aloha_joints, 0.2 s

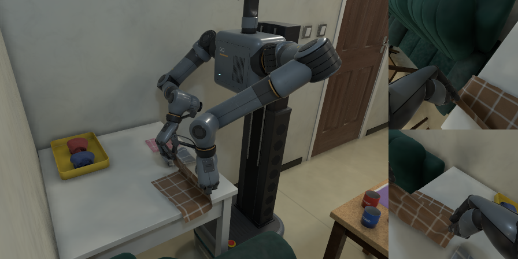R joints 40 29 -68 115 22 -81 84, 452 77 878, -19 19 -96, 98 10 -17, 0, tips 15 41 123, 24 48 124, 6 50 126, -13 47 121. L joints 90 85 -118 124 81 -60 130, 453 290 882, -20 -48 -85, -20 -83 51, 0, tips 10 -54 119, 23 -37 119, 6 -60 130, -13 -48 120. Torso joints 685. Base. Camera 861 925 1477, -46 -76 -46, -86 51 0
[1.563, 1.485, -2.054, 2.171, 1.421, -1.042, 2.261, 0.00, 0.010, -0.054, 0.119, 0.023, -0.037, 0.119, 0.006, -0.060, 0.130, -0.013, -0.048, 0.120, 0.690, 0.498, -1.191, 2.004, 0.387, -1.422, 1.460, 0.00, 0.015, 0.041, 0.123, 0.024, 0.048, 0.124, 0.006, 0.050, 0.126, -0.013, 0.047, 0.121, 0.685, 0.000, 0.000, 0.000]

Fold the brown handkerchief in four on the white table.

[1.533, 1.421, -2.041, 2.090, 1.436, -1.017, 2.246, 0.00, 0.021, -0.078, 0.105, 0.022, -0.028, 0.114, 0.006, -0.037, 0.117, -0.013, -0.048, 0.120, 0.736, 0.450, -1.129, 1.863, 0.573, -1.413, 1.375, 0.00, 0.023, 0.079, 0.102, 0.022, 0.025, 0.112, 0.006, 0.036, 0.117, -0.013, 0.047, 0.121, 0.685, 0.000, 0.000, 0.000]
